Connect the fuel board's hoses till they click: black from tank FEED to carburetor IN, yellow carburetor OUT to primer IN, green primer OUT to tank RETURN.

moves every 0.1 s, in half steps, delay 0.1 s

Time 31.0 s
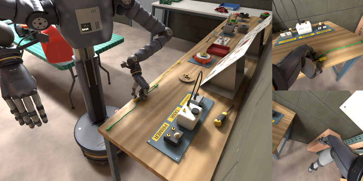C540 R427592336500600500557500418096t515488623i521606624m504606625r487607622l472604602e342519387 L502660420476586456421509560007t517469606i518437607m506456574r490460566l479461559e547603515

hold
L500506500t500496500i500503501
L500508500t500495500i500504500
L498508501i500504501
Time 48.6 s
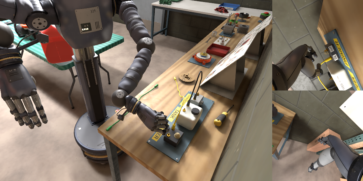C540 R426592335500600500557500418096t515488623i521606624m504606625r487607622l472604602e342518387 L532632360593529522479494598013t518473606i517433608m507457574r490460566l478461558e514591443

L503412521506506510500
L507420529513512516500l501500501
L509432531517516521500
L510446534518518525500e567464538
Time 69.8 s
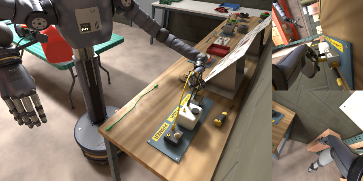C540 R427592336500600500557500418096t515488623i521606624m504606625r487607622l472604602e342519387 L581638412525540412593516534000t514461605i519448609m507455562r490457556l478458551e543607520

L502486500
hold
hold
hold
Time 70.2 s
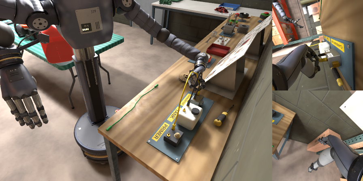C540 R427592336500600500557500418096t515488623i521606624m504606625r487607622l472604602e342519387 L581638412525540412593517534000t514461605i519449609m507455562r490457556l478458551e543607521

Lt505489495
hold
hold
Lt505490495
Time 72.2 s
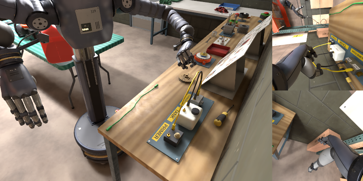C540 R427592336500600500557500418096t515488623i521606624m504606625r487607622l472604602e342519387 L564608420544559432577513562014t517473606i517433607m507456575r490460566l479461559e552575544

L473486491515474512500
L471490491515474514500
L468494490516472517500e507520471
L464494489516470517500
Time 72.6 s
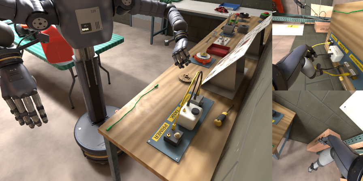C540 R427592336500600500557500418096t515488623i521606624m504606625r487607622l472604602e342519387 L557607418549570449563512577014t517473606i517433607m507456575r490460566l479461559e554576539

L459496490516468519500
L457500491516468519500
L455502489513468520500
L452504488512468519500
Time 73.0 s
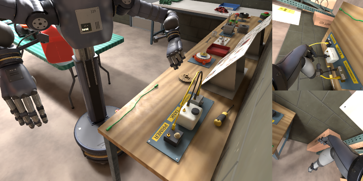C540 R427592336500600500557500418096t515488623i521606624m504606625r487607622l472604602e342519387 L549607417549582469542510590014t517473606i517433607m507456575r490460566l479461559e554585528

L448508487511470521500
L444508486511470521500
L442510485511470523500
L438512482509470523500
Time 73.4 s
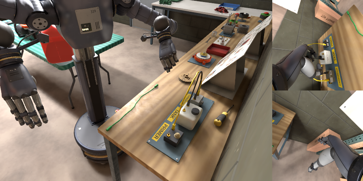C540 R427592336500600500557500418096t515488623i521606624m504606625r487607622l472604602e342519387 L537609414540591486519507598014t517473606i517433607m507456575r490460566l479461559e553594513

L437514480506470524500
L437514480504470524500
L436516477504470524500
L433518472502470523500
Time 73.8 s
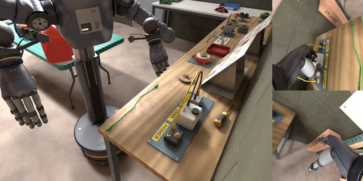C540 R427592336500600500557500418096t515488623i521606624m504606625r487607622l472604602e342519387 L521613410523597497493504600014t517473606i517433607m507456575r490460566l479461559e547602498

L432520468500470525500
L432520466498470524500
L433522464498470524500
L434524460496470524500
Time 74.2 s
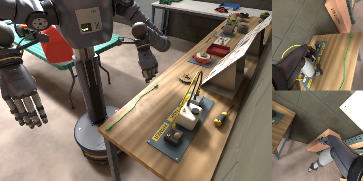C540 R427592336500600500557500418096t515488623i521606624m504606625r487607622l472604602e342519387 L507617403507600499473502596014t517473606i517433607m507456575r490460566l479461559e537610484

L434528458494470523500
L435532456492470523500
L436534453490470522500
L438538451488472522500e444526477
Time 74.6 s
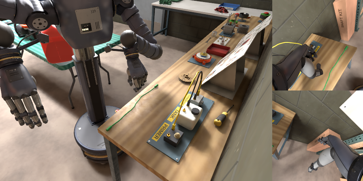C540 R427592336500600500557500418096t515488623i521606624m504606625r487607622l472604602e342519387 L493623393491599494452501588014t517473606i517433607m507456575r490460566l479461559e523617476

L441544450486472521500e451522483
L443550448485470519500e446524486
L447560447485470519500
L451568448483470518500
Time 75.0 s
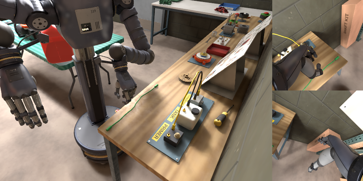C540 R427592336500600500557500418096t515488623i521606624m504606625r487607622l472604602e342518387 L480634382479596481434500575014t517473606i517433607m507456575r490460566l479461559e512623473

L458576454483474516500
L464576462486478513500
L476566473490484508500
L486548482493490504500e480510505
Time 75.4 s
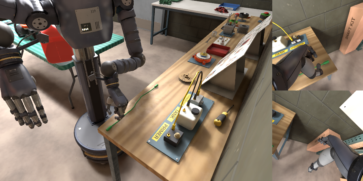C540 R427592336500600500557500418096t515488623i521606624m504606625r487607622l472604602e342518387 L472649373474591468422500563014t517473606i517433607m507456575r490460566l479461559e500628474

L496526493495494503500e495504503
Le500500502
hold
hold
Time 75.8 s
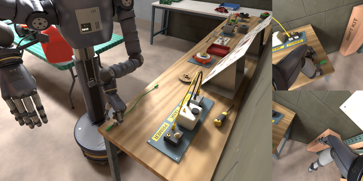C540 R427592336500600500557500418096t515488623i521606624m504606625r487607622l472604602e342518387 L471652372473590465421500561014t517473606i517433607m507456575r490460566l479461559e499628475

L502522500t500495500i500505500
L502542500
L501542502
L501526502i500505500
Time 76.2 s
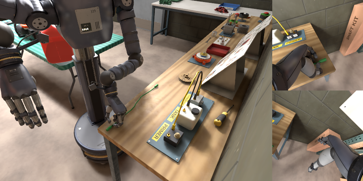C540 R427592336500600500557500418096t515488623i521606624m504606625r487607622l472604602e342518387 L471659372473590466421500561007t517469606i518437608m507456575r490460566l479461559e498629476

L502514500t500499500
Lt500498500i500505500
L500502500t500497500i501505500
L500502500t500497500i501505500
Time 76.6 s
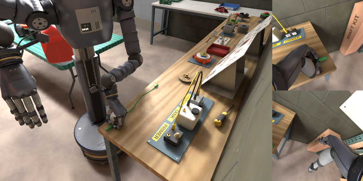C540 R427592336500600500557500418096t515488623i521606624m504606625r487607622l472604602e342518387 L472660372473590465421500561002t517467606i518443608m507456575r490460566l479461559e498629477

L500504500t500497500i501505500
Lt500497500i500505500
Lt500497500i500505499
L502506500t500497500i501505499
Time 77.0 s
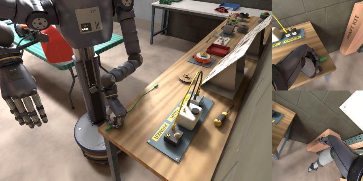C540 R427592336500600500557500418096t515488623i521606624m504606625r487607622l472604602e342518387 L472660372473590465421500561000t518464606i519447608m507456575r490460566l479461559e498629477

Lt500496500
L500502500t500500499i500501499
L500494500t500497498i500504497m500500499r500500499l500500499
L500482500t500494497i501506496m500500497r500500497l500500497
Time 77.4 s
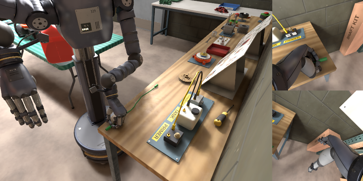C540 R427592336500600500557500418096t515488623i521606624m504606625r487607622l472604602e342518387 L472660372473590466421500561000t518464606i519448608m507456574r490460566l478461559e498629477

L500462500l501500497
L500450500t500496499i501504498m500500497r500500497e508492485
L500446500t500497499m500500497r500500497l501499498e508490484
L500450500m500500497l500500498e506490485
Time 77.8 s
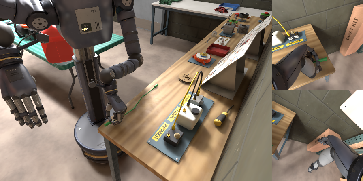C540 R427592336500600500557500418096t515488623i521606624m504606625r487607622l472604602e342518387 L472651372473590465421500561000t518463606i520448608m507456570r490460562l479460556e499628475

L498468500m500500497r500499498l500499498
Lm500500497
Lr500499499
hold
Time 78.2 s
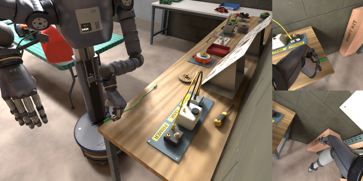C540 R427592336500600500557500418096t515488623i521606624m504606625r487607622l472604602e342518387 L472647372473590465421500561000t518463606i520448608m507456567r490459560l479459554e499627473

hold
hold
hold
hold
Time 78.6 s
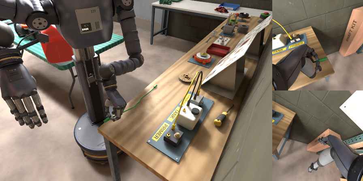C540 R427592336500600500557500418096t515488623i521606624m504606625r487607622l472604602e342518387 L472647372473590465421500561000t518463606i520448608m507456567r490459560l479459554e499627473

L511486497504504491500t500496498i500505497
L522474493507508481500t500495497i501506496m500499499r500499498l500500499
L532468490508510475500m500499498l500499498
L538472487509512471500m500499498r500499497
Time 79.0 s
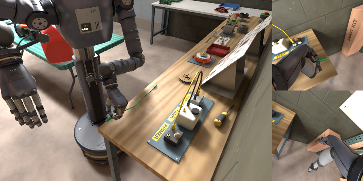C540 R427592336500600500557500418096t515488623i521606624m504606625r487607622l472604602e342518387 L477642370484595471425508566000t518463606i520448608m507455565r490458558l478459553e502624469

L543476486512514470500m500500498l500499498
L545478487512514468500m500500498r499499498
L545482487513514466500
L545484485511514466500
